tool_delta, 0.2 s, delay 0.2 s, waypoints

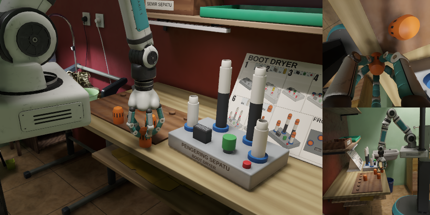R -52 438 888, 0 100 0, 84 0 -54, 36, tips 0 -24 146, 24 -8 146, 16 22 146, -16 22 146, -23 -8 146. Base. Camera 1254, 0 37 93, 100 -1 0

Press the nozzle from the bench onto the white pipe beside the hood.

R500500496499501500485t500528481i461513469m476467471r524467470l538513469 B500500500
